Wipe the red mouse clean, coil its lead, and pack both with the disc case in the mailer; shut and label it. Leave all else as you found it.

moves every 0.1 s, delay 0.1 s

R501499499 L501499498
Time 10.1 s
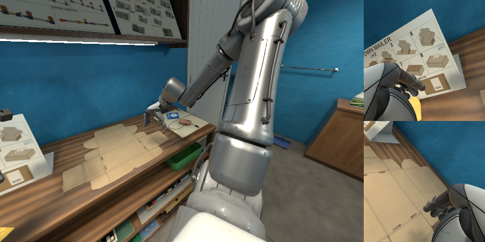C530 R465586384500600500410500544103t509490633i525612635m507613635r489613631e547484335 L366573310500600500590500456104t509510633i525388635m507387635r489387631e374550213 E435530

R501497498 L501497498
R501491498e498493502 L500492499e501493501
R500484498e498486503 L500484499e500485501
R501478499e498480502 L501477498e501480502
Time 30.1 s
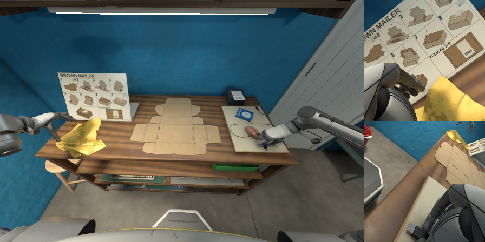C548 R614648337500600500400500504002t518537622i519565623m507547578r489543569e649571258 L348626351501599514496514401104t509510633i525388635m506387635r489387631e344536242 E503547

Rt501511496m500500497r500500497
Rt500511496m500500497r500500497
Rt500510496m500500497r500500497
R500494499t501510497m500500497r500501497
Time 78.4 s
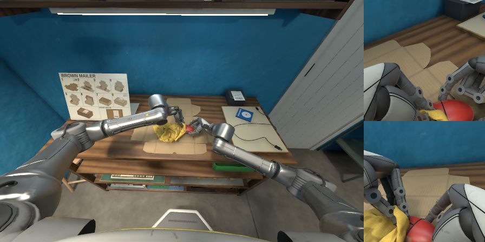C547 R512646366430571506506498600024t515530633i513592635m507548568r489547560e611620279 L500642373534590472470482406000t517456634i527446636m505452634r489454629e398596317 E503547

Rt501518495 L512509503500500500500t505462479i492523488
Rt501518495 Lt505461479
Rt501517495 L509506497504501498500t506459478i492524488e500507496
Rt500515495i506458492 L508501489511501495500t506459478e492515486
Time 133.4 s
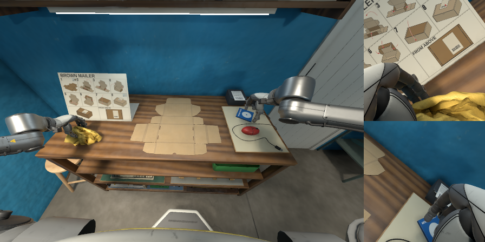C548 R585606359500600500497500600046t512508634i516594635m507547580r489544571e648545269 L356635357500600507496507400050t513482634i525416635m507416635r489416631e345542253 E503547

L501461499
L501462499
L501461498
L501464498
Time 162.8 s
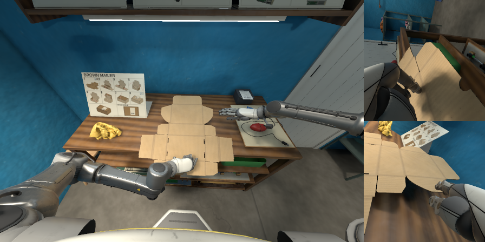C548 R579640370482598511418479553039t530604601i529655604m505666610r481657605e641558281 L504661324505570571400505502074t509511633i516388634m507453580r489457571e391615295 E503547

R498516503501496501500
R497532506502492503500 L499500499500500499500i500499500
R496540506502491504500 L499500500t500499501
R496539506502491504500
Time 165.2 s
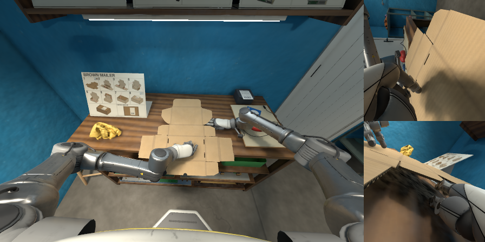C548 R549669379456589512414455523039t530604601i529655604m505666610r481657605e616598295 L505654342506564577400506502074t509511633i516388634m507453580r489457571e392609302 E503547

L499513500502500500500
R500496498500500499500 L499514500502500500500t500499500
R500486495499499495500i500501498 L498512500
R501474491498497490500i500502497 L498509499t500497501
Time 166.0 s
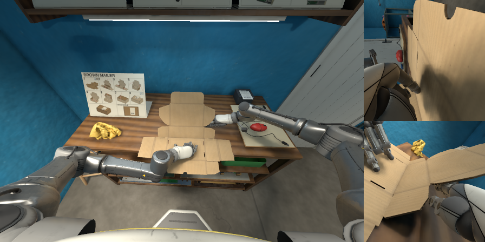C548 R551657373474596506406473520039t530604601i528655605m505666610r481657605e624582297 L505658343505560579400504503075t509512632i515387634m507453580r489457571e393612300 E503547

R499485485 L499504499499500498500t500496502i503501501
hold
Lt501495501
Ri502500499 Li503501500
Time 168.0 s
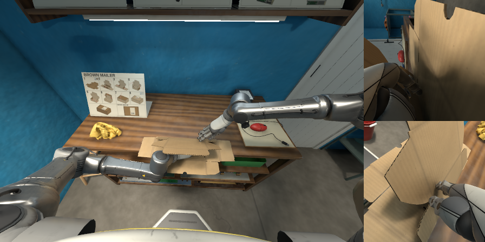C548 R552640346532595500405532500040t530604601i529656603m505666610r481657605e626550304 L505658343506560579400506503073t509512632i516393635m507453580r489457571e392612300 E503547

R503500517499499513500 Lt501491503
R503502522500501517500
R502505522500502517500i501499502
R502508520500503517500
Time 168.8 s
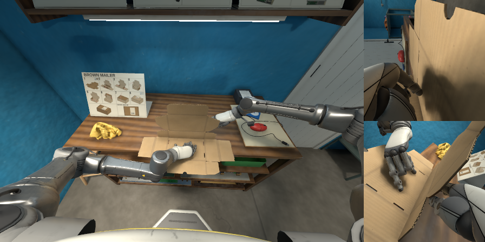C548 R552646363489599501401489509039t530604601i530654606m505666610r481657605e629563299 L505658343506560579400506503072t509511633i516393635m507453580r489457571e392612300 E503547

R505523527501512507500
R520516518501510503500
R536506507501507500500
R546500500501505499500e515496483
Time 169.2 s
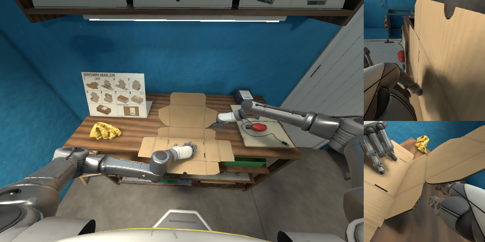C548 R557654372480598504405480523039t530604601i529655605m505666610r481657605e627573297 L505658343506561579400506503071t509510633i516393636m507453580r489457571e392612299 E503547

R549498497500505498500
R550497497499505498500 Lt502490502i504509502
R546498497499504498500
R528499498
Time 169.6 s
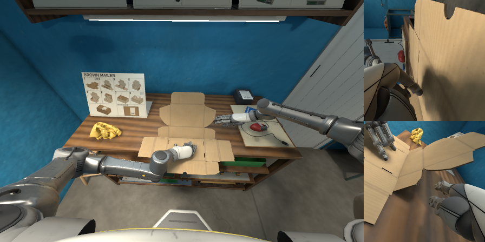C548 R578653371482598506406482530039t530604601i529655605m505666610r481657605e634571290 L505658343506560579400506503071t509511633i516393636m507453580r489457571e392612300 E503547

R509499499
Lt501490503
hold
hold
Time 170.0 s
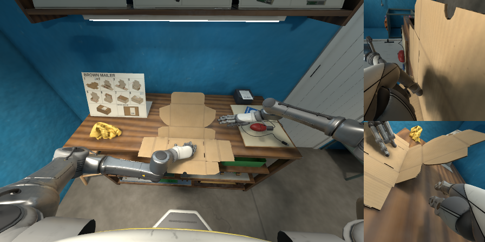C548 R583653371483598505407482531039t530604601i529655605m505666610r481657605e636571287 L505658343506560579400506503070t509510633i516394636m507453580r489457571e392612300 E503547

Lt501491502
R499498499 L498504500
R500491492500500498500e505488496 L498493500t501492502
R500481483499500497500e511476490 L499479500497500500500
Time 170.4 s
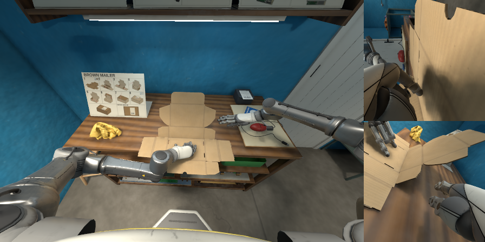C548 R583653370484599505406483531039t530604601i529655605m505666610r481657605e636571287 L505658343506561579400506503068t509508634i517395636m507453580r489457571e392612300 E503547

R500474477499500496500 L499464500492500500500t500499500i501502501
R500474475499500496500 L499455498485500501500t499507498i497490498e497452536
R500475476499500497500 L500451498481500501500t499508498i497487497e499441540
R500477478498500497500 L500454499481500501500i497490497e500439536
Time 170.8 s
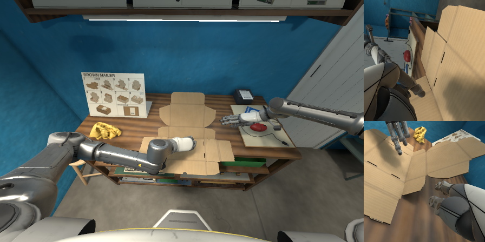C548 R584643361490599504406489531039t530604601i529655605m505666610r481657605e641560281 L505643343506572569400506502065t509506634i518395637m507453580r489457571e391601309 E503547

R500484486 L500470499487500501500e500459522
R499493494 L500487498t500501500
R498499499500500500500 L499497499i500499500
hold
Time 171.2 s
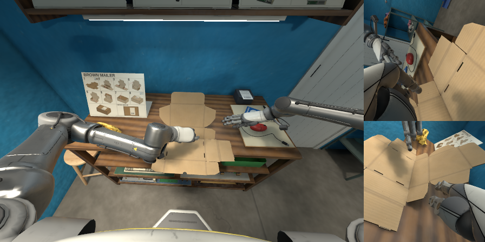C548 R584638356492600503406491532039t530604601i529655605m505666610r481657605e644553277 L505633342505582558400505502073t509510633i516388634m507453580r489457571e391584318 E503547

R499499499
hold
R499495499e499498502 L500495499e500495500
R499488499e499491502 L499488499e500488500
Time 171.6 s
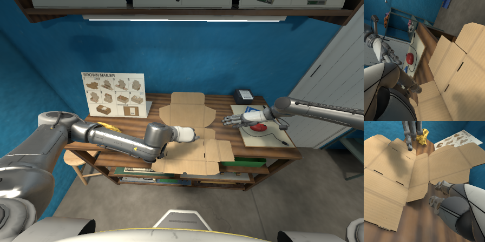C548 R584638356492600503406491532039t530604601i529655605m505666610r481657605e644553276 L505633342505582558400505501074t509510633i516388634m507453580r489457571e391584318 E503547

R499480499e499482503 L499481499e500480500
R499475498e499478502 L499475498e500476501
R499470499e499476501 L499470498e500472502
R499471499e499477502 L499472499e500473502
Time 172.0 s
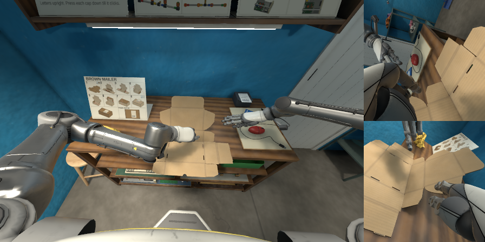C548 R584637356492600503406491532039t530604601i529655605m505666610r481657605e644554276 L505632342505582558400505502074t509510633i516388634m507453580r489457571e391585318 E503547

R499476499e499479502 L499477499e500477501
R499479499e499481503 L499480499e500479500
R499480499e499481503 L499480499e500479499
R499483499e498483504 L499483499e500482498
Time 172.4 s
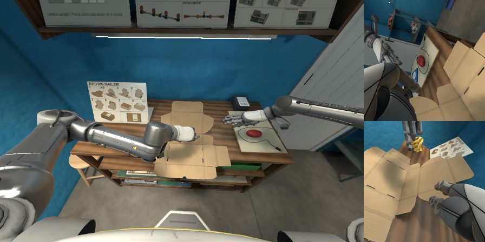C548 R584636356492600503406491532039t530604601i529655605m505666610r481657605e644553276 L505632342505582558400505502074t509510633i516388634m507453580r489457571e391584319 E503547

R499490498e498489504 L499491499
Re499498502
L499499499
hold
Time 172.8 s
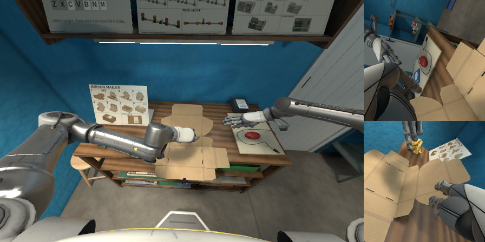C548 R584638356492600503406491532039t530604601i529655605m505666610r481657605e644553276 L505634342505582558400505501074t509510633i516388634m507453580r489457571e391584318 E503547

hold
hold
B493500500
B480499500
B467497501
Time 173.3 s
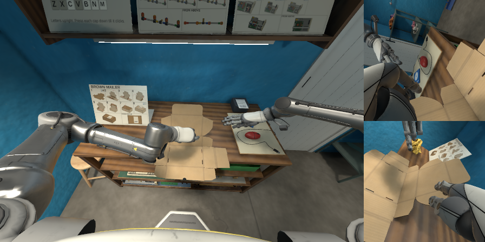C548 R584638355492600503406491532039t530604601i529655605m505666610r481657605e644553275 L505633341505582557400505501074t509510633i516388634m507453580r489457571e391584317 E503547

B461497501
B465497500
B479498500
R498503507
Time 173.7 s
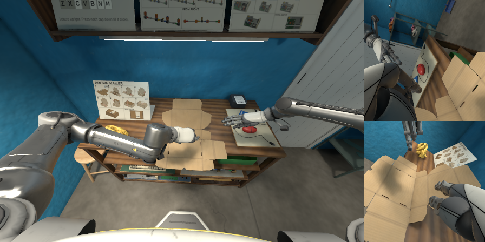C547 R584637356492600504406491532039t530604601i529655605m505666610r481657605e644553278 L505632342505581558400505502074t509510633i516388634m507453580r489457571e391584320 E503547

hold
hold
hold
hold
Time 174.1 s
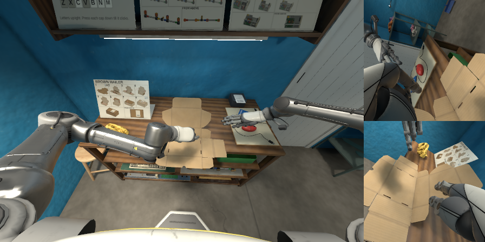C548 R584639356492600502406491532039t530604601i529655605m505666610r481657605e643553275 L505634342505582557400505501074t509510633i516388634m507453580r489457571e391583316 E503547

hold
hold
hold
hold
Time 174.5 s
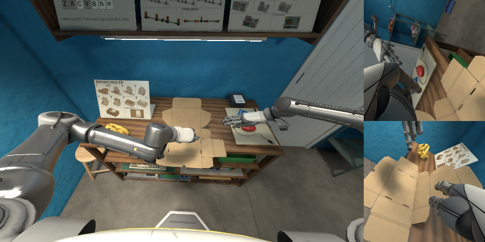C548 R584638356492600503406491532039t530604601i529655605m505666610r481657605e644553277 L505633342505581558400505502074t509510633i516388634m507453580r489457571e391584319 E503547

hold
E497505
R499498497 E492515
E488522
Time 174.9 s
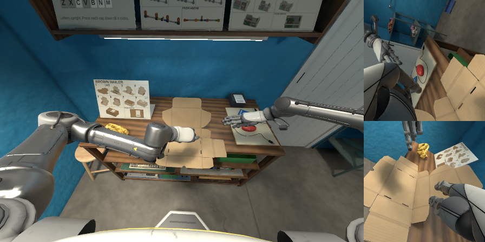C548 R584638356492600503405491531039t530604601i529655605m505666610r481657605e644553276 L505633342505582558400505501074t509510633i516388634m507453580r489457571e391584318 E503548

E490519
hold
hold
hold
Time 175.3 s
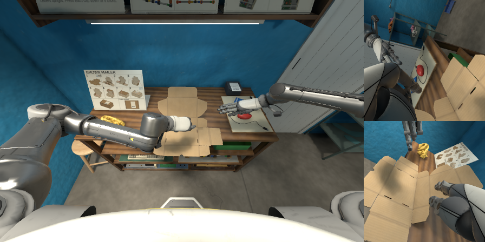C552 R578637361491600503404491527039t530604601i529655605m505666610r481657605e642552284 L500632343502582558400505497074t509510633i516388634m507453580r489457571e387582314 E500552

hold
hold
hold
R494518512496503497500 L499518509499500500500
R488538525492506494500 L498536518498500500500
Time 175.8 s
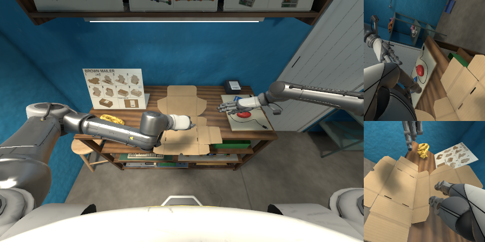C553 R578637361492600502404492528039t530604601i529655605m505666610r481657605e642551284 L500632344502582558400505497074t509510633i516388634m507453580r489457571e387582314 E500552

R484548532490508493500 L497544523497500500500
R485547532490508492500e462528543 L497543523497500500500
R486546530491508492500e457528542 L498543522498500500500
R485544528492507492500e452529539 L498542521498500500500
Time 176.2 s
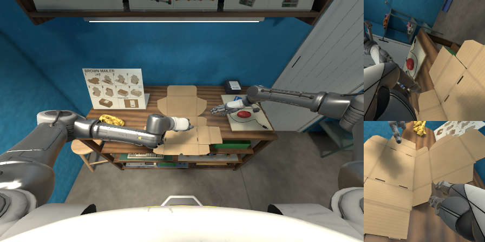C553 R573657374501599487408506538039t530604601i529655605m505666610r481657605e629563300 L500651353501584554400504496074t509510633i516388634m507453580r489457571e389589312 E500552

R480536520494506493500 L499543520498500500500
R475525512497504495500 L498542520498500500500
R471515503 L498538516498500500500
R472508494 L499533511
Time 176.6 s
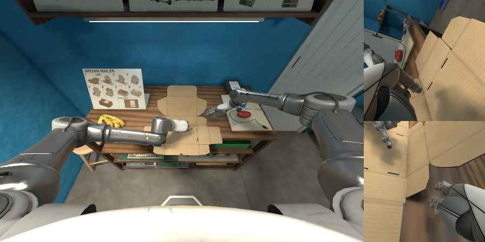C553 R565672382507597477412517544039t530604601i529655605m505666610r481657605e613573313 L500669362501586551400503496074t509510633i516388634m507453580r489457571e395597310 E500552

R488501481503502499500 L499527505
R504496471505503499500e525485486 L499520500500500500500
R512493466505503500500e529481483 L500510498
R511493466504504500500e526483482 L499506498
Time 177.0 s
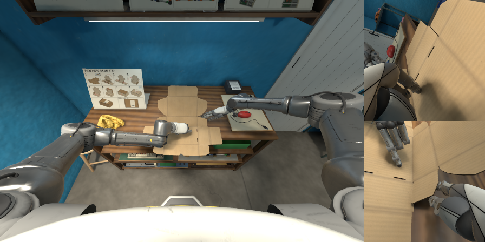C553 R562672374508598482414516548039t530604601i529655605m505666610r481657605e616571311 L500679364501586551400503497075t508512632i515388634m507453580r489457571e399603309 E500552

R502493467502507498500e520486485 Lt500498501
R491492467500509496500e515492487 Lt500497501i502499500
R484490469498509496500i501500500 Li503499500
R481488473497508496500 Lt500496501
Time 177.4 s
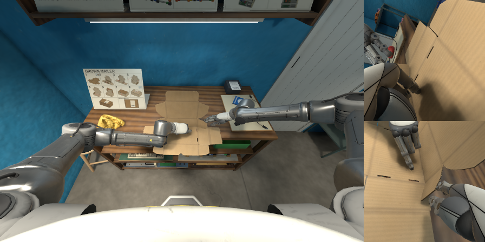C553 R561669360510598483420518557039t530604601i528655605m505666610r481657605e626564305 L500679365501586551400503497075t508512632i515388634m507453580r489457571e399604309 E500552

R476487481495505497500
R471487487493503497500 Lt501495501i504499500
R467488492494507498500 L498505499499500500500t501495502
R465491495495512498500i502501498 Lt501494502
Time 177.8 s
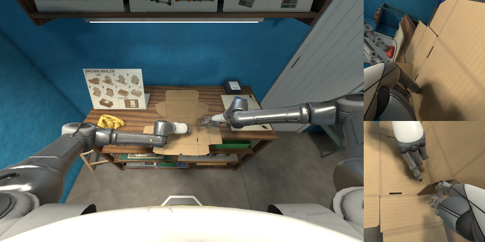C553 R551664353513596474427527563039t530604601i528654606m505666610r481657605e626565305 L500679365501586551400503497076t508513632i515388634m507453580r489457571e399604309 E500552

R465494498496514498500i503501498 L499505499i505500500
R466497502497513497500e477510518 Lt501494502i505500501
R468501508497510498500i500501500
R472502512496506499500i499500501
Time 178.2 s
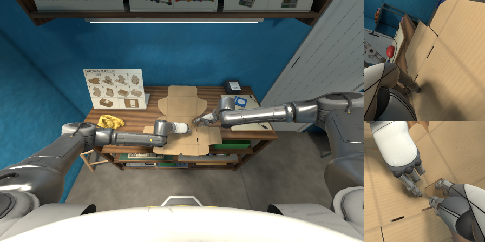C553 R537662353510594467442533574039t530604601i530655604m503665611r481657605e619569310 L500679365501586551400503497075t509512633i515387634m507453580r489457571e399603310 E500552

R482490507497503500500m502502498 Lt501494502i505501501
R492473499i499499500
R500461492i499500500 Lt501493502
R503459488
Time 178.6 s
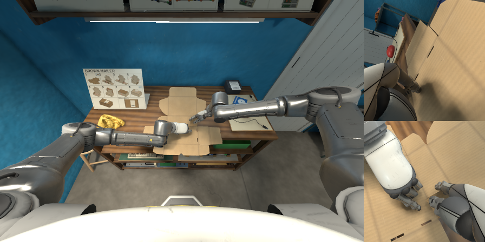C553 R530655354509593463445535576039t530604601i529655605m505666609r481657605e613568315 L500679365501586551400503497075t509511633i516387634m507453580r489457571e400603309 E500552

R502473492m500499500 Li505502501
R501490497m499499501
hold
Lt501492502
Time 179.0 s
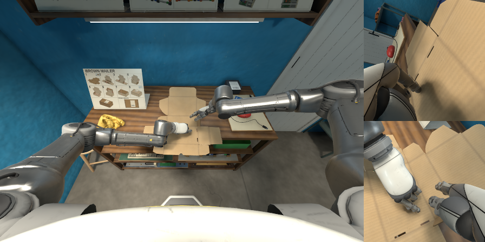C553 R531646352509593464445535576039t530604601i529655604m505666610r481657605e617561314 L500679365501586551400503497075t509511633i516387634m507453580r489457571e400603309 E500552

hold
R500499499 Li505503501
hold
R501499499 Lt501491503i505505502
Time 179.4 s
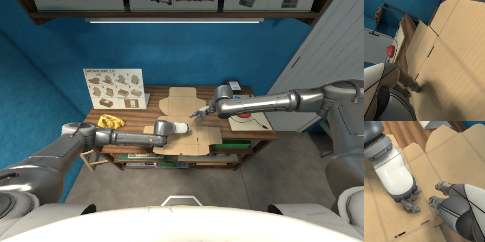C553 R531646352509593463445535575039t530604601i529655604m504666610r481657605e616561314 L500679365501586551400503496076t509511632i516387634m507453580r489457571e399603309 E500552

Li504506502
R501500500 Lt501490503i504508503
Li504510503
Li504511503
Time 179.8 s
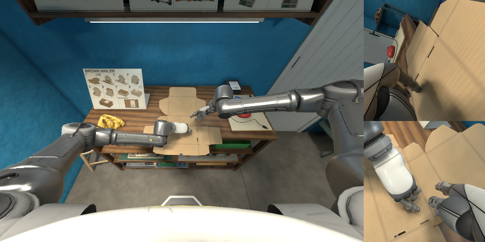C553 R531646352509593463445535576039t530604601i529655604m504666610r481657605e617561314 L500679365501586551400504497075t509511633i516387634m507453580r489457571e399603309 E500552

R503506487504504501500 L499506499497500501500i504512503
R509517466512513503500 L499505500492500501500i504513504
R514525449518519505500 L499505500488500501500i504514504
R515527443520521507500 L499505500487501501500t501490503
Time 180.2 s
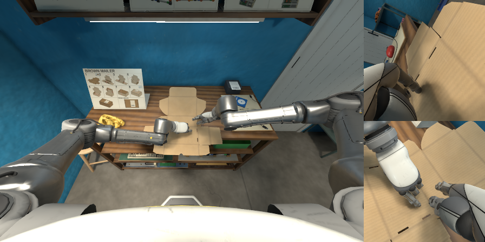C553 R534651344503596473454525585039t530604601i528655604m504666610r481657605e622567308 L501679365502589545400504497074t509511633i516389634m507453580r489457571e401601311 E500552

R513527444520516508500e527560432 L498505499487501501500
R512527445520505508500e524547428 L498505499487501502500
R511527445520493508500e524531426 L497505499487501502500i505512503
R512528444519484508500e523517425 L497506499487500501500
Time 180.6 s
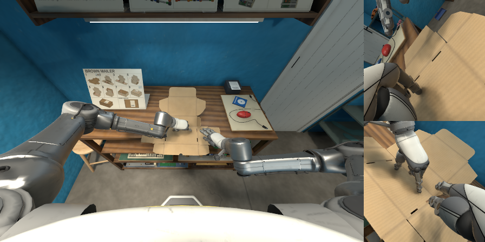C553 R538662322489599504467493594039t530604601i528655604m504666610r481657605e634590280 L500678365502596529400503497071t509509633i516391635m507453580r489457571e404588321 E500552

R512527447518480506500e519508430 L497506499490500501500
R510525454516481505500
R506522460514483505500e505510433
R499528465511486505500e494519441 Lt501493502
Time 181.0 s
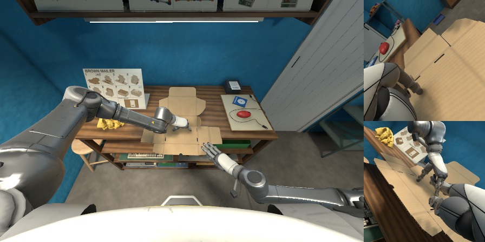C553 R542671303478594526446466577039t530604601i528655605m504665610r481657605e641596250 L500678366502598519400503497070t509509633i517391635m507453580r489457571e409577328 E500552

R490537471509490504500e487524468
R479542482506494504500e480531496
R470543492504498505500e475536513 Lt501494501i503511502
R465543497503499504500e470539519 Lt501495501
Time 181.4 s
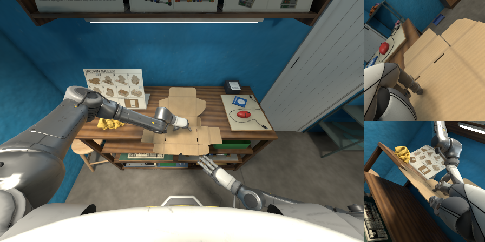C552 R536687294468588535440453564039t530604601i528655605m504666610r481657605e637606235 L500678366502598519400503497070t509508634i518392635m507453580r489457571e410577328 E500552

R464542497503499504500e466538518 Li502510502
R463535501503500503500e465535514 L497507497t501494502
R462525509502500502500e465530512
R462514518
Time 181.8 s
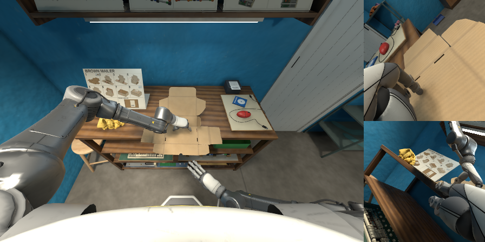C553 R520703295463584540443446561039t530604601i528655605m504666610r481657605e623622242 L500678366502598519400503497071t509509633i517392635m507453580r489457571e410577328 E500552

R464506525 L497507497499500502500
R475503528 Lt501495501i502510502
R490504528
R499497519 Lt501496501
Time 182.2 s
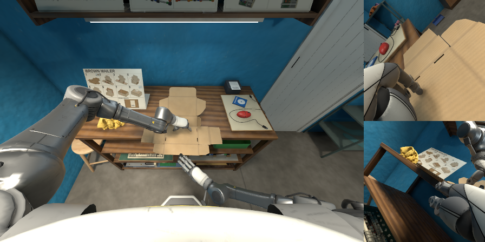C553 R508707305463584539442446561039t530604601i528655605m504666610r481657605e611631248 L500678366502598519400502497070t509509633i517392635m507453580r489457571e410577328 E500552

R500484507 Li502510502
R501475501 Lt501496501
R501473501500500499500 Li501510502
R501473503499500498500r500499500
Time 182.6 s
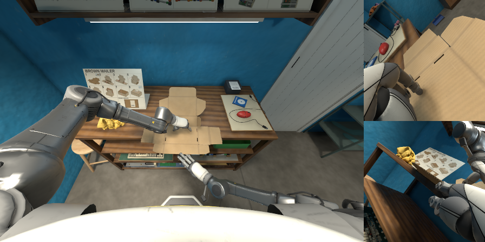C553 R509700309463585539442447562039t530604601i528655605m505665611r481656606e612630249 L500678366502598519400502497071t509509633i517392635m507453580r489457571e410577328 E500552

R500473506498501498500m500502498
R500480506498501498500e496505475
R500490503r498504495e497503488
R499497501501500500500m499502497
